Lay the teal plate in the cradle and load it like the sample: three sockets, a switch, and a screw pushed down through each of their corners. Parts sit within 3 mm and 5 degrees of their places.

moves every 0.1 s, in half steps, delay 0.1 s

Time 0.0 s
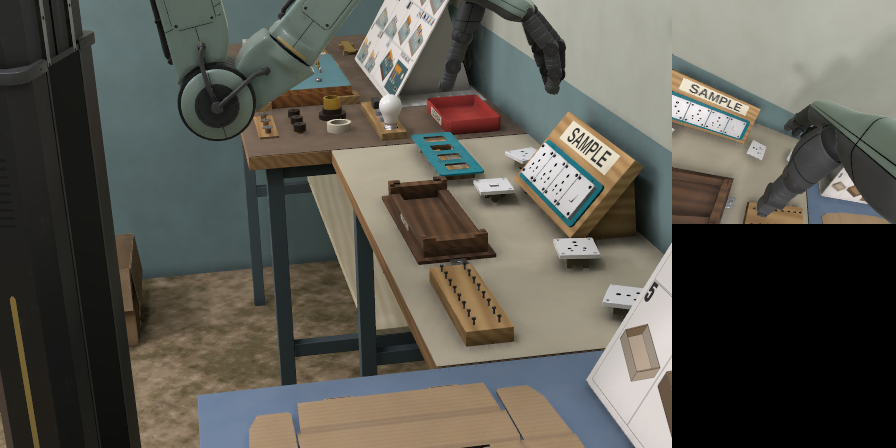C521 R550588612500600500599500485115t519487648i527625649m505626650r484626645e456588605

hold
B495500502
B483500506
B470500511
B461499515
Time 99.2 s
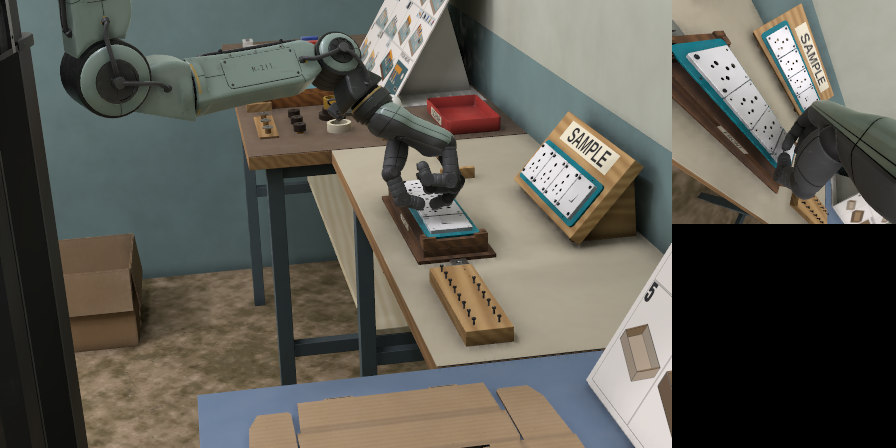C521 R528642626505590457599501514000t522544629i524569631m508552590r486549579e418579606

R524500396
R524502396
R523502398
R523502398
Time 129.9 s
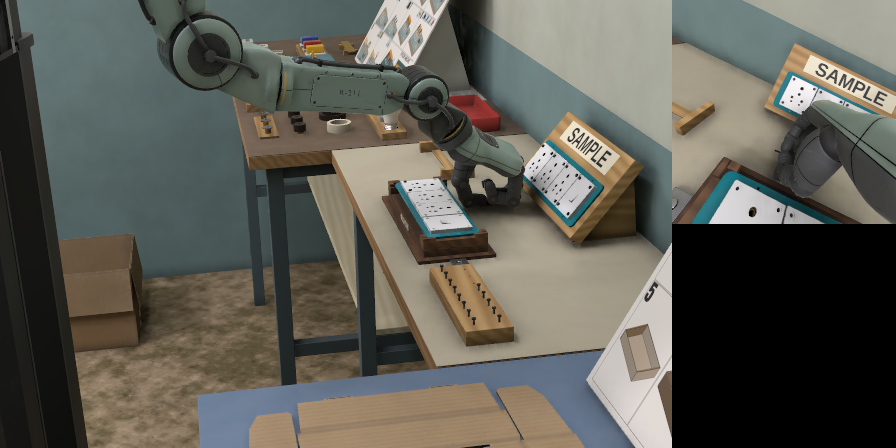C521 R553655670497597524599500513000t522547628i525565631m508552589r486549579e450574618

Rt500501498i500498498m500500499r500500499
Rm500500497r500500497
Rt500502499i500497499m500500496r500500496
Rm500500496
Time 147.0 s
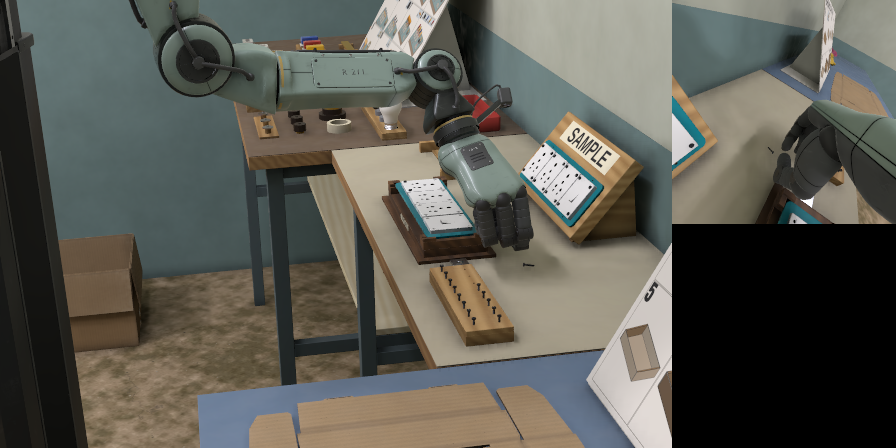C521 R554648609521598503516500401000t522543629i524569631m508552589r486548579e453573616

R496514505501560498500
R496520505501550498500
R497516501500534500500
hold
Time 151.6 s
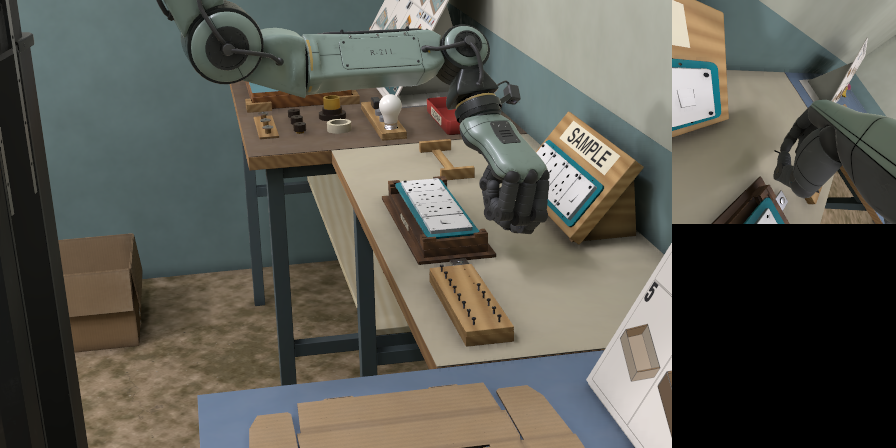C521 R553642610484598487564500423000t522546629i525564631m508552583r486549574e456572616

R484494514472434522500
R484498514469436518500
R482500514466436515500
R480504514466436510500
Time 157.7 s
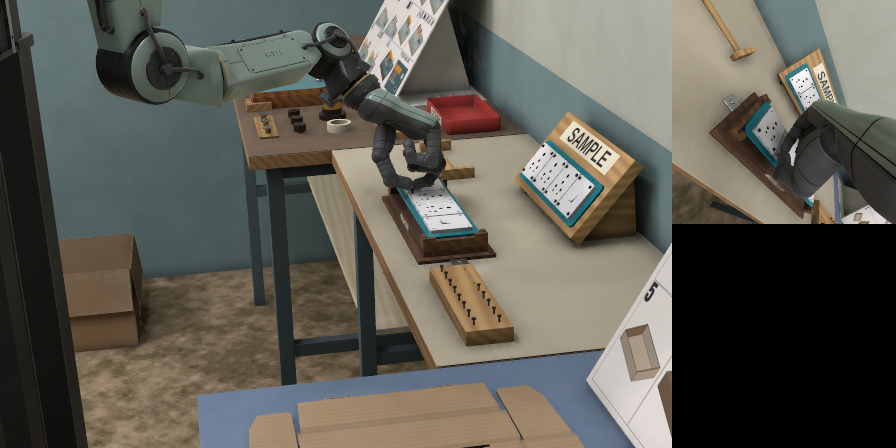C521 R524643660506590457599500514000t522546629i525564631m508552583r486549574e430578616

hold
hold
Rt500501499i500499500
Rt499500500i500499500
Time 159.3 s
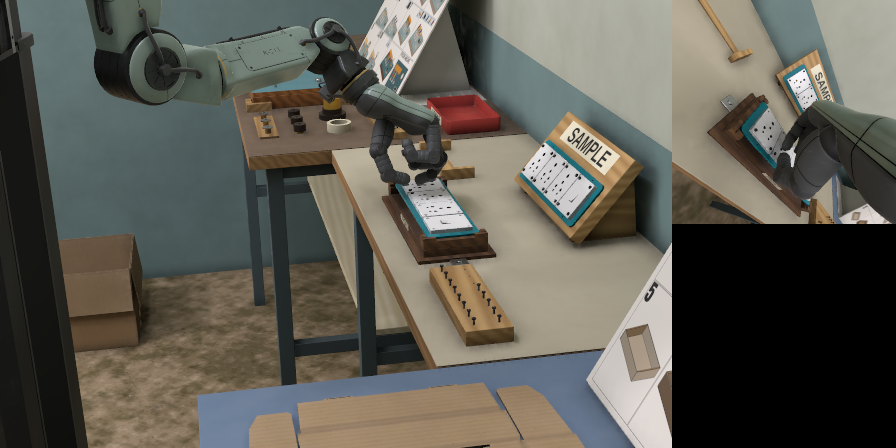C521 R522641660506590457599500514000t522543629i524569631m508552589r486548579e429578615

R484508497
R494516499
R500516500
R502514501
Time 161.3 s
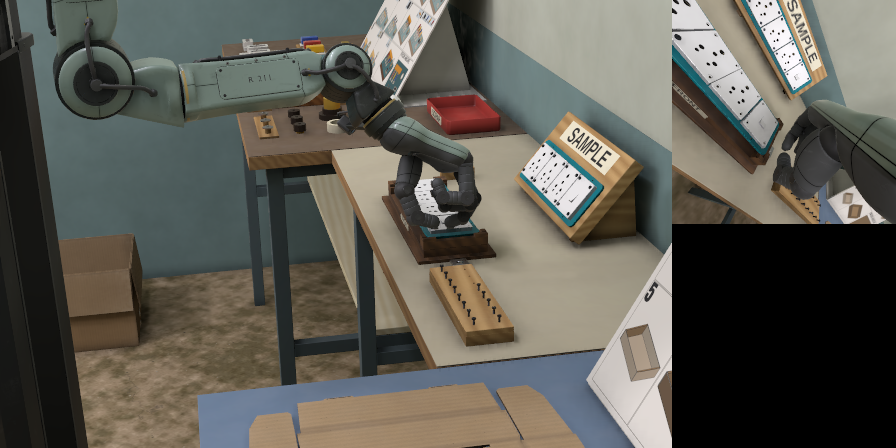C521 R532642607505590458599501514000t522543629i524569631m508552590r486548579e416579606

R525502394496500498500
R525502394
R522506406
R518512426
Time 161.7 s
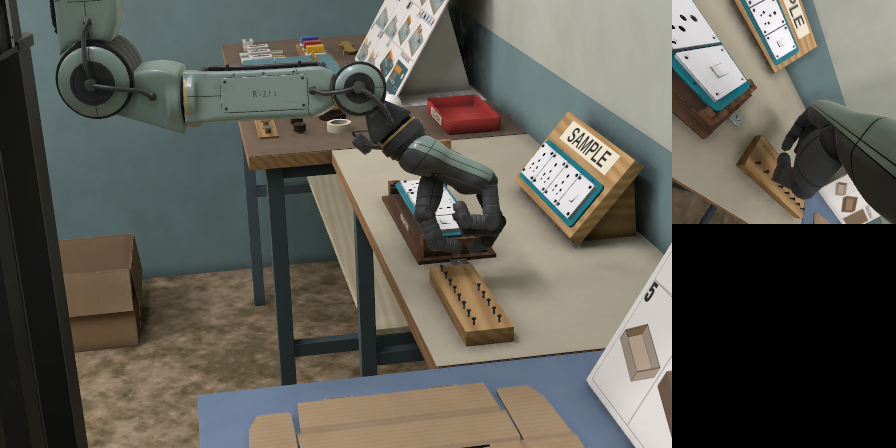C521 R537642584506590457599500514000t522544629i524569631m508552590r486548579e420579607

R511512454
R504506482
hold
hold
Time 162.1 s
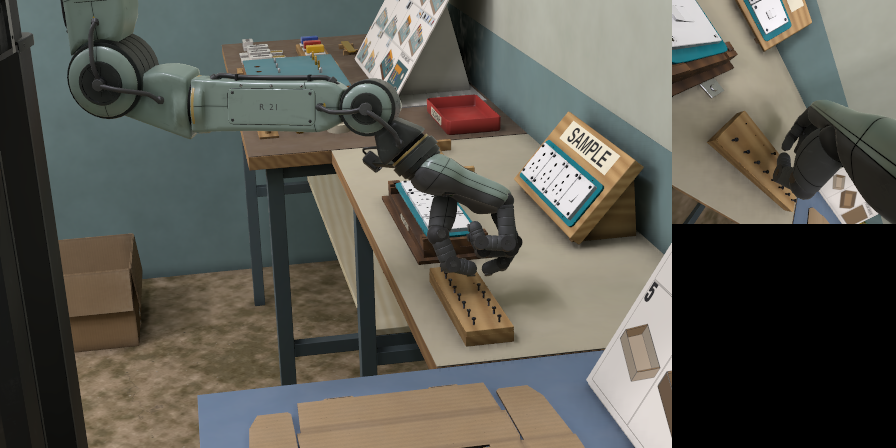C521 R539644575506590457599500514000t522544629i524569631m508552590r486548579e422579606

R500500500
R500502500
R501510503
R500516504
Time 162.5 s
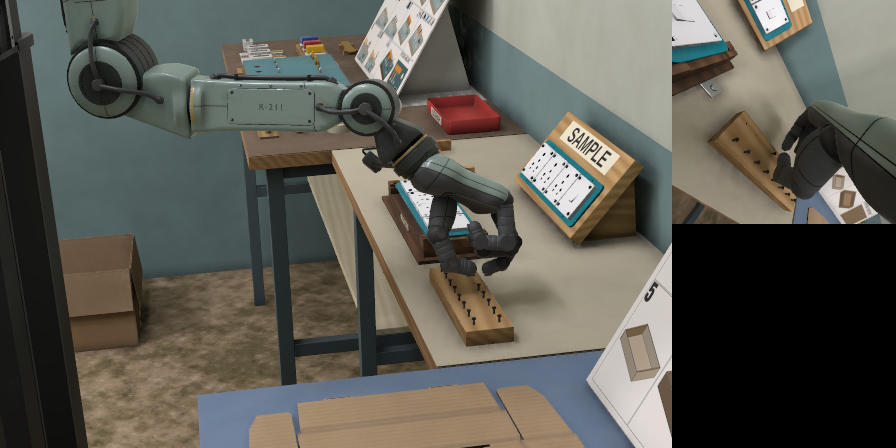C521 R539644576506590456599500514000t522544629i524569631m508552590r486548579e422579606

R501516503
R502512501
hold
hold
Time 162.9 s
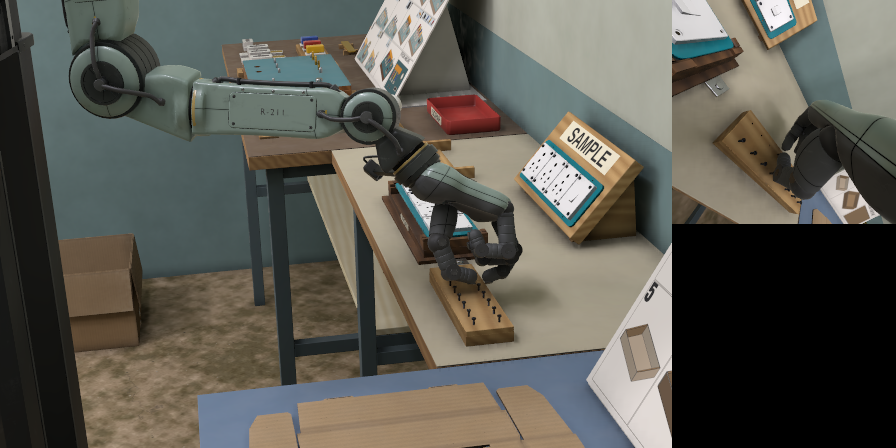C521 R539647576506590456599500514000t522544629i524569631m508552590r486548579e423579606

hold
R497500501
hold
hold
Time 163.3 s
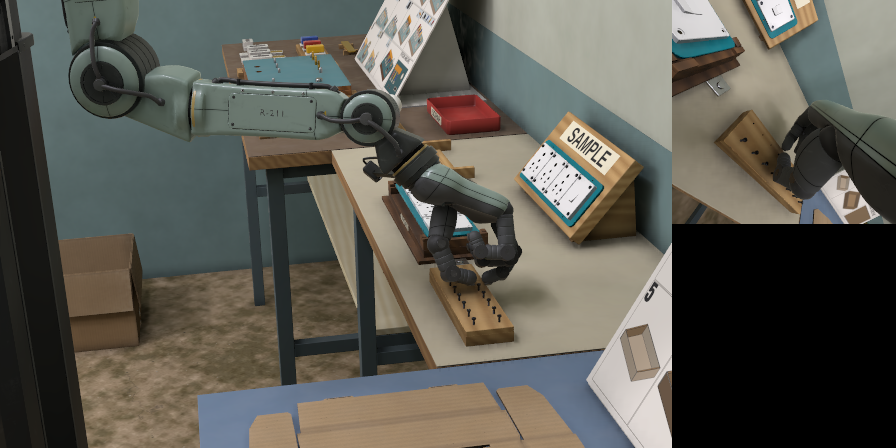C521 R539648576506590456599500514000t522543629i524569631m508552590r486548579e423579606

hold
Rt500503500i501496500
Rt500505500i501495500
Ri501494500
Rt500504500
Rt500501499i500498498m500500499
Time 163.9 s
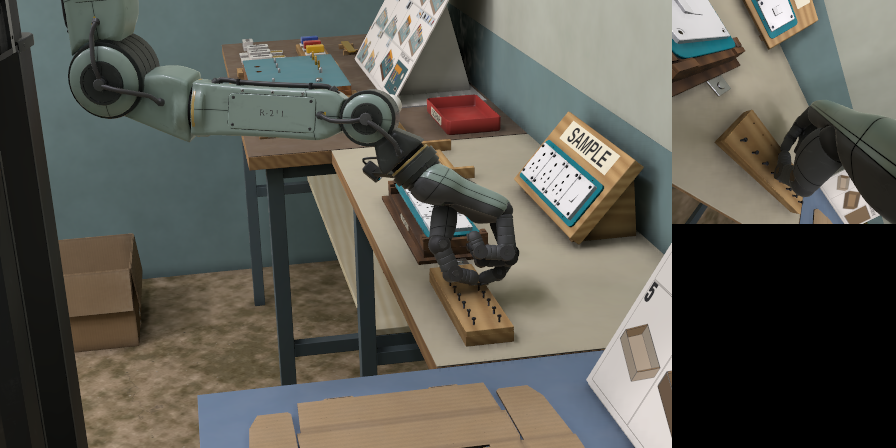C521 R539648576506590456599500514000t522547629i525565632m508552590r486548579e423579606

Rm500500497r500501498
R500496500r500501497
R500486500i500499499m500500497
R498474508
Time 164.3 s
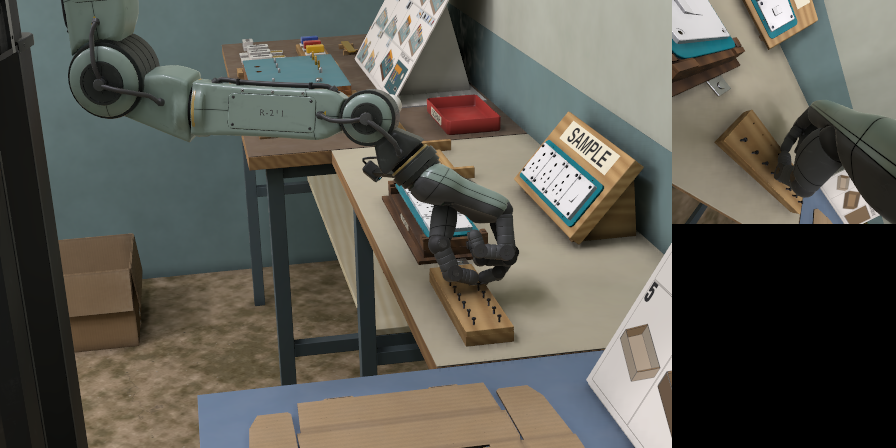C521 R539647576506590456599500514000t522546629i525565631m508552587r486549577e422579606

R498460523
R498462550
R497482579m500500499r500500499
R495496598
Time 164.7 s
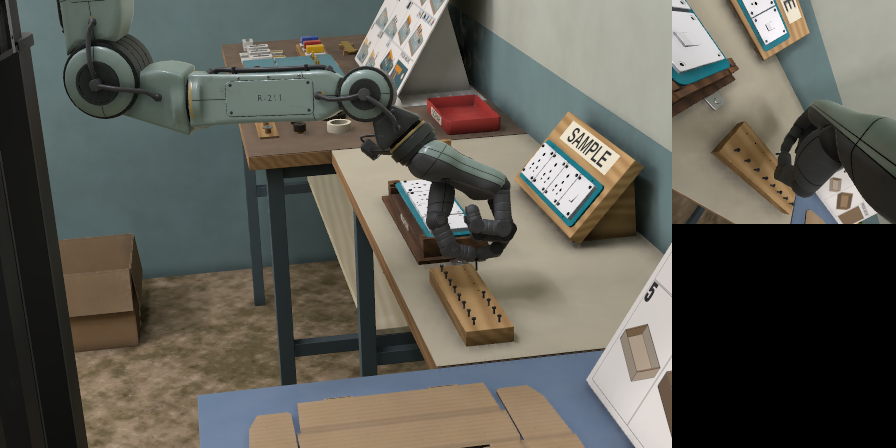C521 R539640584506590456599500514000t522547629i525565631m508552585r486549576e420579607

R493498601
R493500601502500501500
R492500603
R495500602
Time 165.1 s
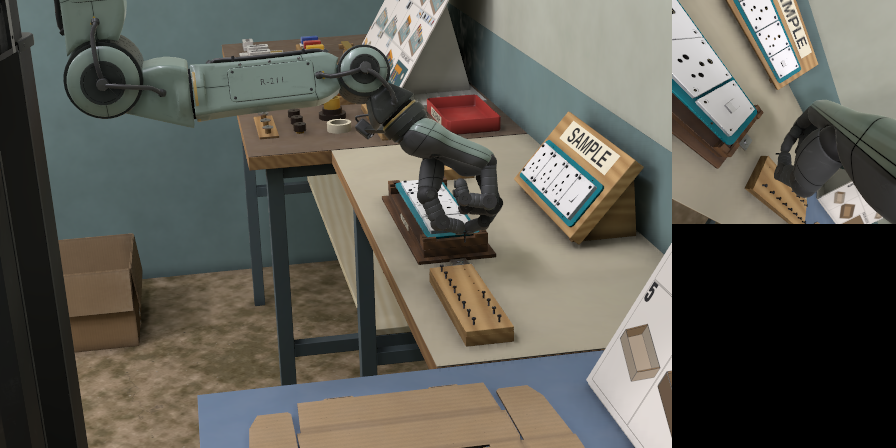C521 R537639604506590456599500514000t522547629i525565631m508552585r486549576e420579606

R495500602
R495500602
R493498601
R493498601
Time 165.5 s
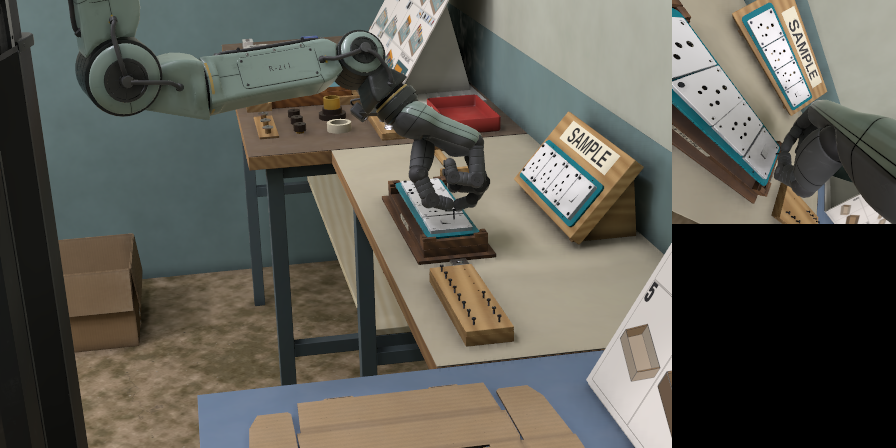C521 R535639629506590456599500514000t522547629i525565631m508552585r486549576e426579609

R493498601
R495498602
R495500602
R495500602
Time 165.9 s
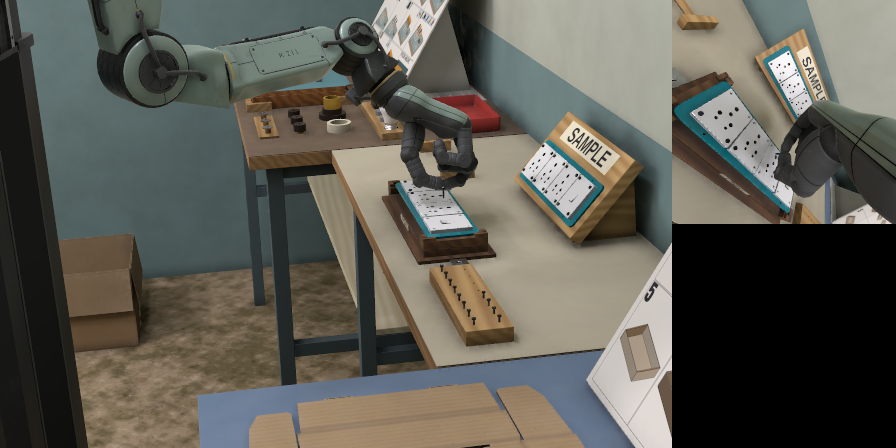C521 R534639648506590456599500514000t522547629i525565631m508552585r486549576e432578615

R493498601
R494500590
R495508569
R498510541
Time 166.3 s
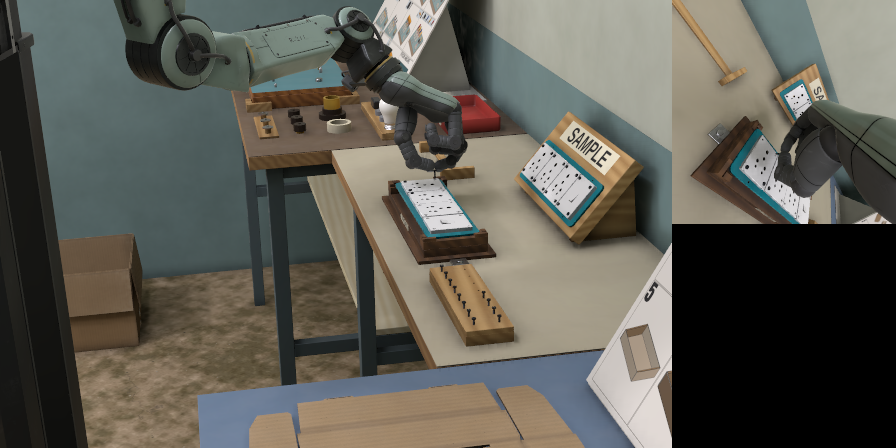C521 R533639670506590456599500514000t522547629i525565631m508552585r486549576e440575626

R498506517
R499500502
R499498497502500501500
hold
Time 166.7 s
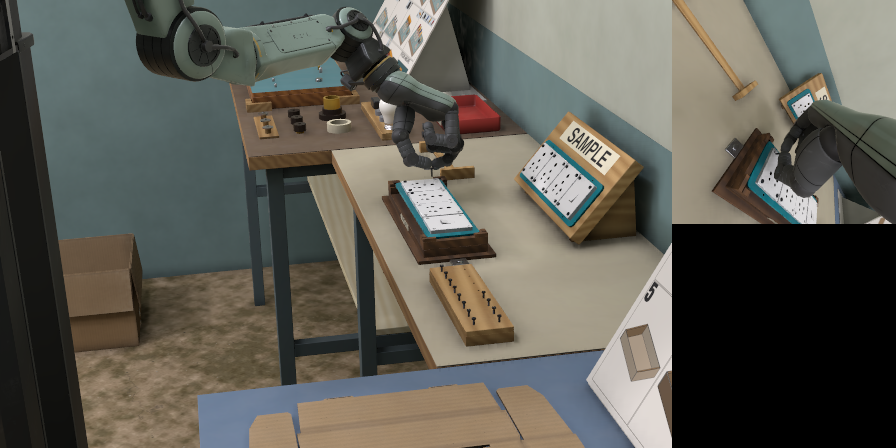C521 R532640676506590456599500514000t522547629i525565631m508552585r486549576e442574630

R503502499
R506502501
R508502502
R506504501
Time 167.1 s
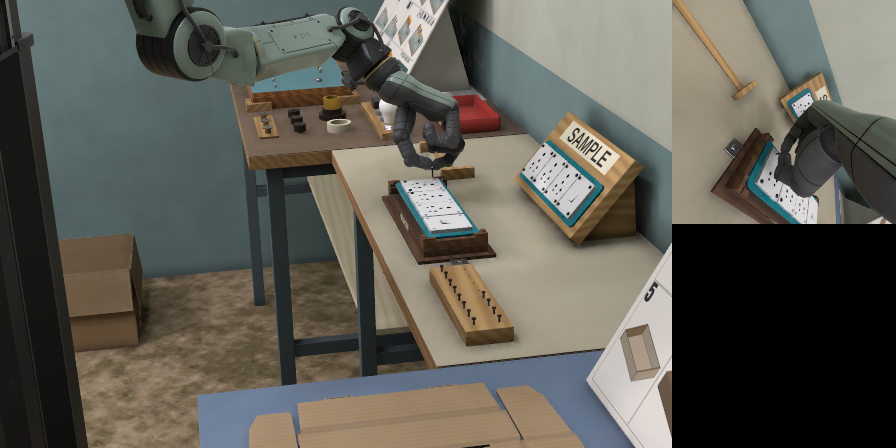C521 R533640676506590457599500514000t522547629i525565631m508552585r486549576e442574630

R503504499
R501504498
R501504498
R500504500
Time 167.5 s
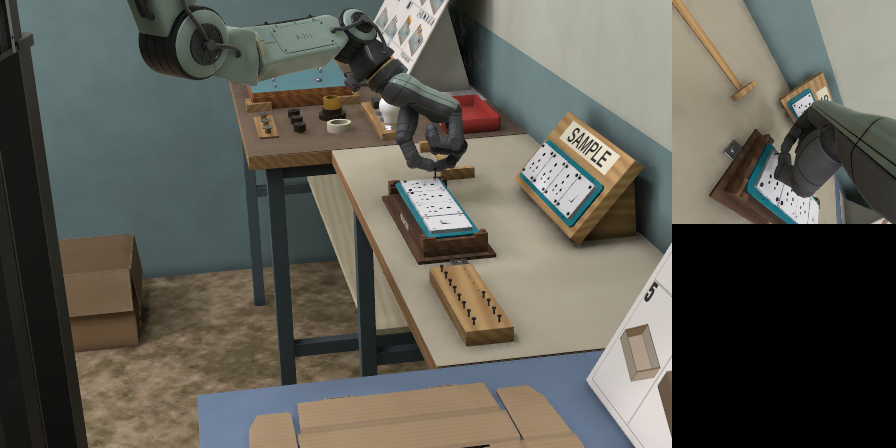C521 R534641676506590457599501514000t522547629i525565631m508552585r486549576e443574630

R499504502
R497504505
R497504505
hold
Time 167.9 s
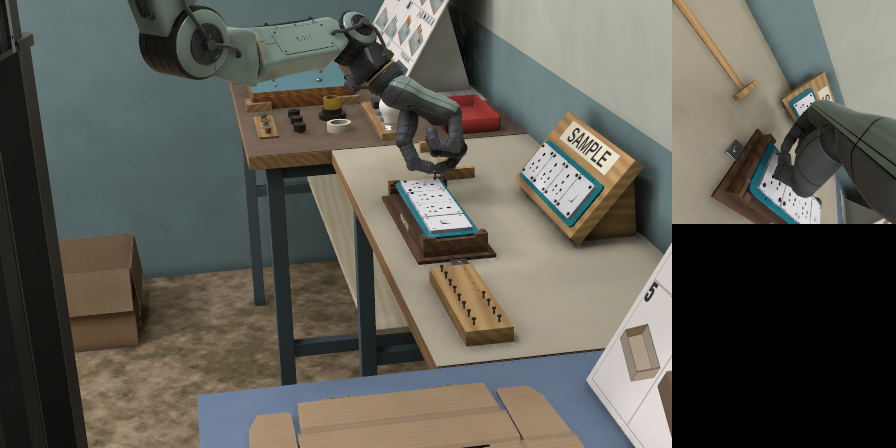C521 R534642676506590457599500514000t522547629i525565631m508552585r486549576e443574631

hold
R501500498
R502502496
R502504496
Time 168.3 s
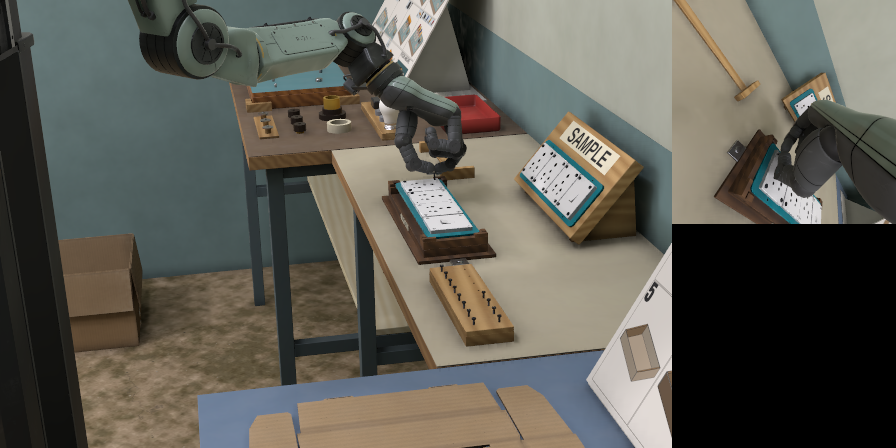C521 R534643676506590457599500514000t522547629i525565631m508552585r486549576e443574631

R499504497
hold
hold
hold
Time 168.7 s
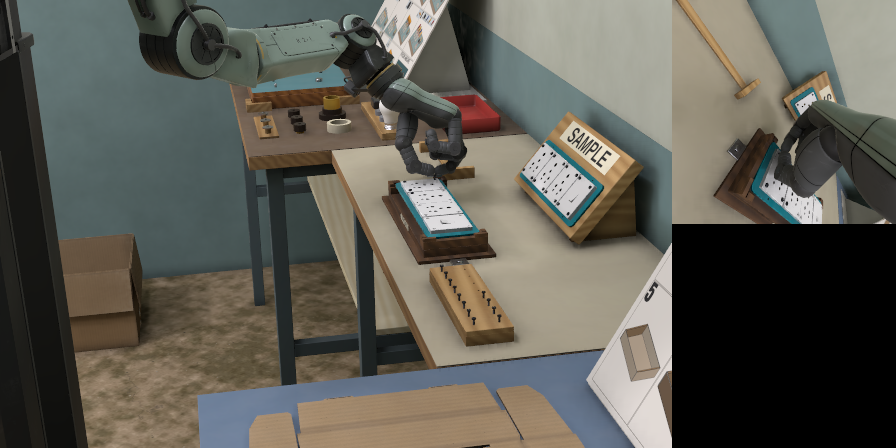C521 R533643676506590457599501514000t522547629i525565631m508552585r486549576e443574631

hold
Rt499500500i500499500
Rt500499500i500501500
hold
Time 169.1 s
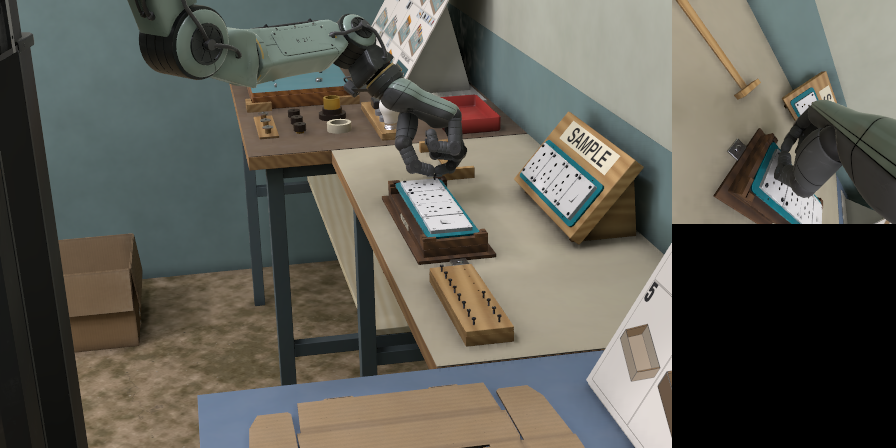C521 R533643676506590457599500514000t522546629i525565631m508552585r486549576e443574631

Rt501498500i500503500m500500501r500500501
Rt500498500i499504500m500500503r500500502
Rt500498500r500499503
Rm500500503
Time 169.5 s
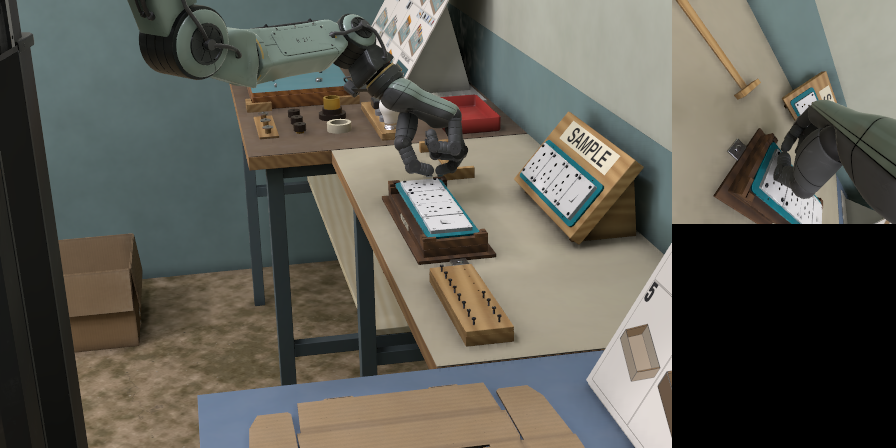C521 R533643676506590457599500514000t522545629i525568631m508552586r486549577e443574631

R500496500r500500502
R500488500r500500501
R498486499m499500501
R492492498
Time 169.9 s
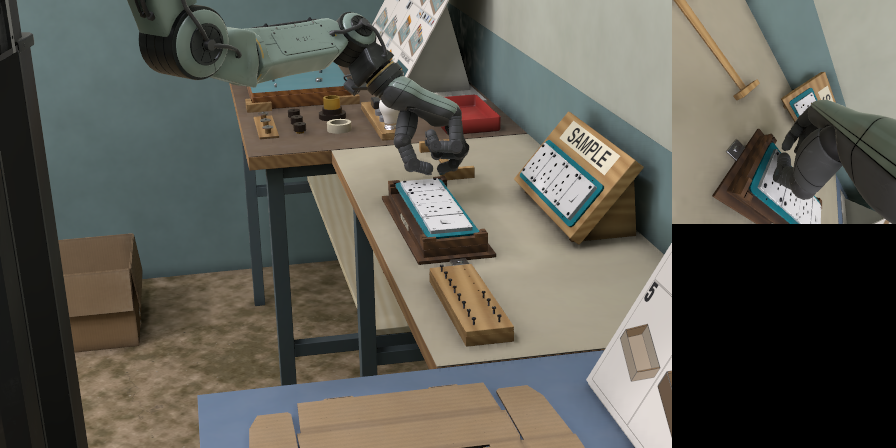C521 R534642676506590457599500514000t522544629i524569631m508552589r486548579e443574630

R487496498
R484502497
R488508497
R494514499
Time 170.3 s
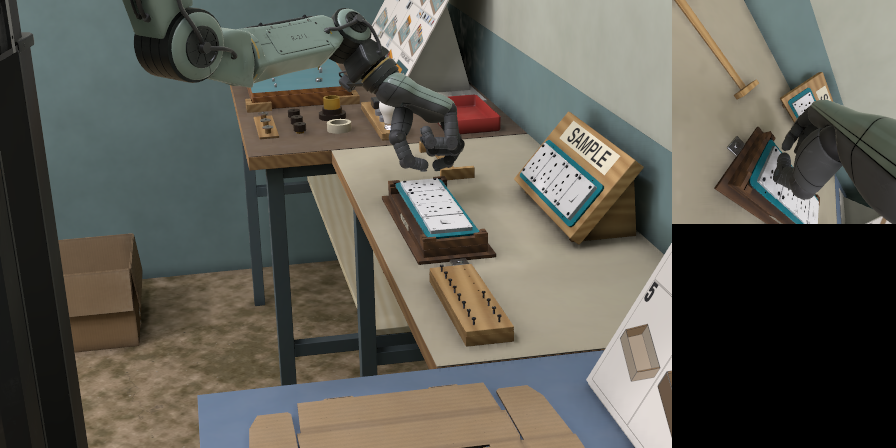C521 R531641675506590457599500514000t522544629i524569631m508552589r486548579e441575629

R500516500
R502514501
R500510500
hold
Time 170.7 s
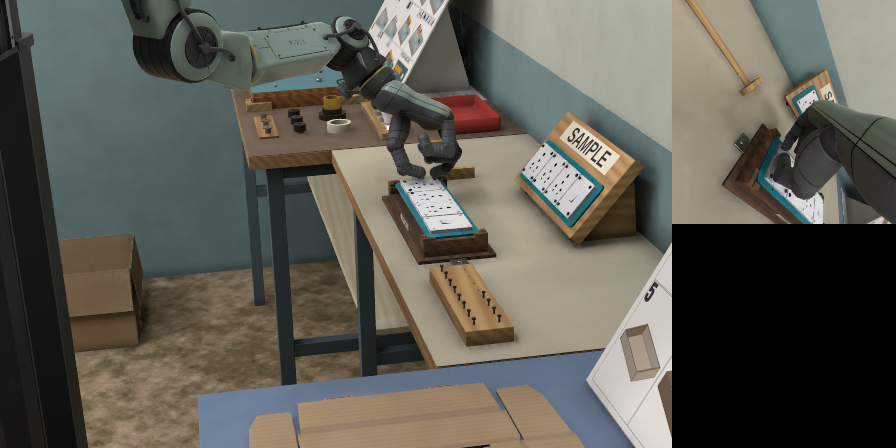C521 R531644675506590457599500514000t522544629i524569630m508552589r486548579e441574629

R498500499
R499492497i500501501
R500484482
R504482455
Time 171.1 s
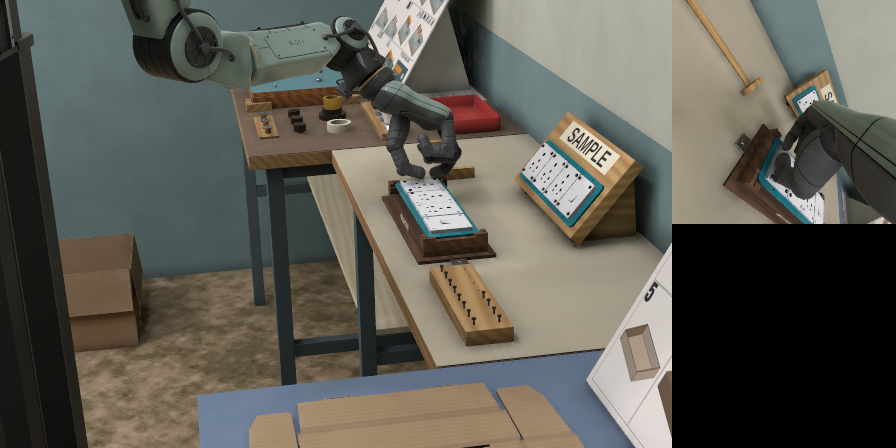C521 R530643675506590457599500514000t522544629i524569631m508552589r486548579e440575628

R507488426
R508496406
R508500397
R509502395
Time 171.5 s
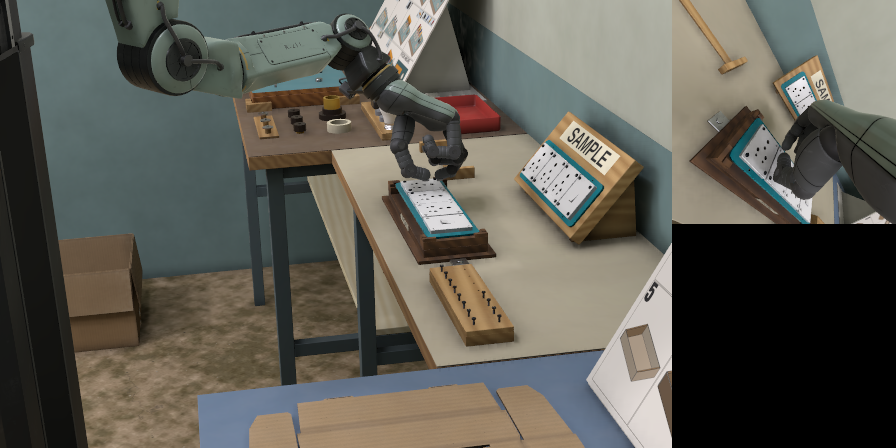C521 R532641658505590457599501514000t522544629i525570631m508552589r486548579e433578617

R509502395
R509500395
R509500395
R509502395
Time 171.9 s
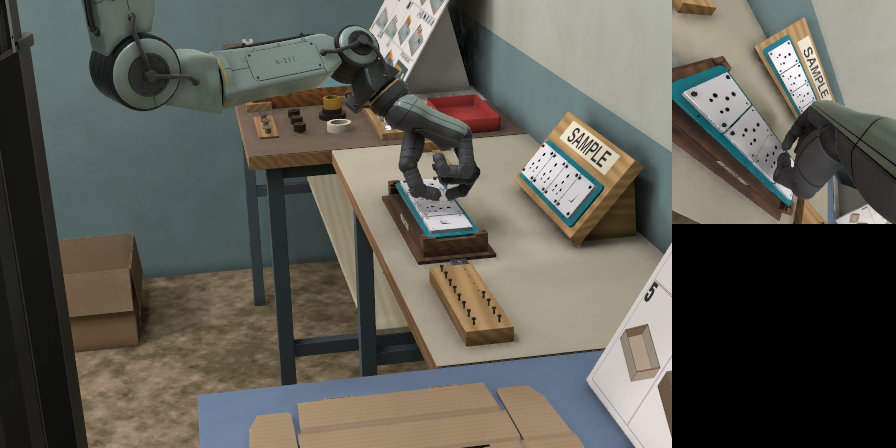C521 R534641638505590457599501514000t522544629i525570631m508552589r486548579e427579611

R509502395
R511500396
R509502395
R509500395
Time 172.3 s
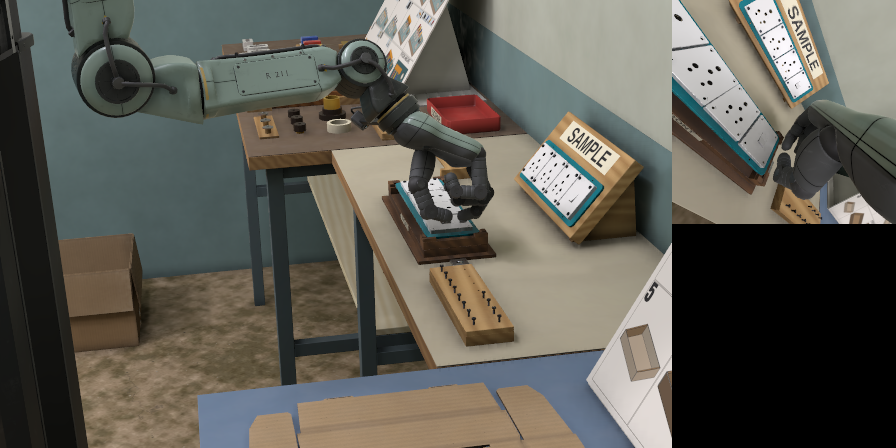C521 R536642615505590458599501514000t522544629i525570631m508552589r486548579e421579607

R509502395
R508502397
R508500397
R511500396
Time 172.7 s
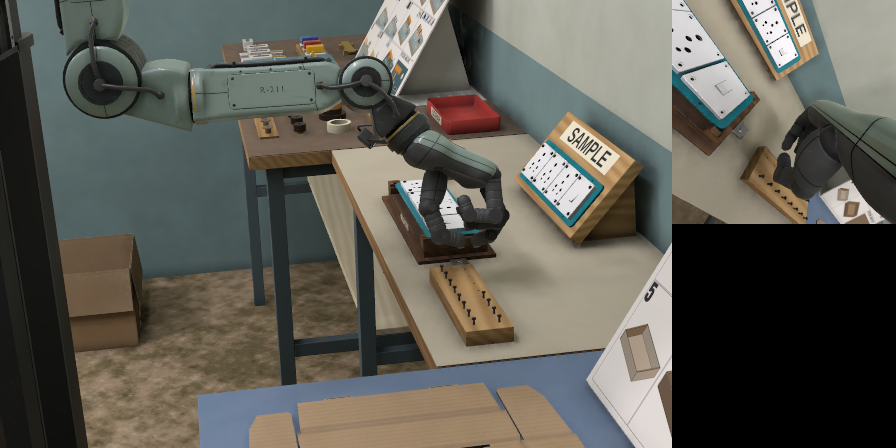C521 R538642589505590458599501514000t522544629i525570631m508552589r486548579e420579607

R510506407
R506512429
R503512457
R502506483
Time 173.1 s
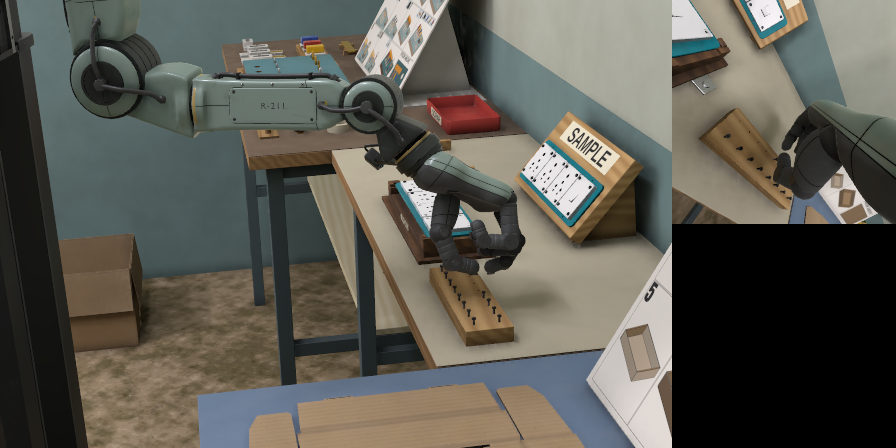C521 R540644571506590458599501514000t522544629i525570631m508552589r486548579e424579606

hold
hold
hold
R501510503498500499500
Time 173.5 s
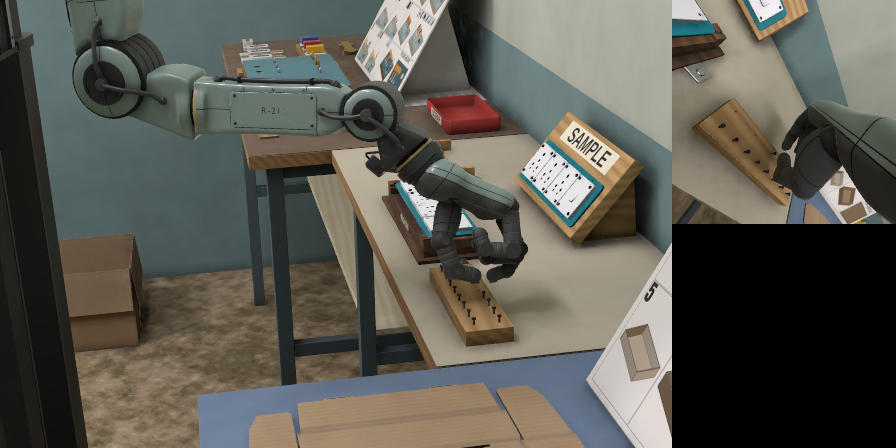C521 R540644570506590457599501514000t522544629i525570631m508552589r486548579e424579606

R500518504
R500516504
R499512502
R500506500
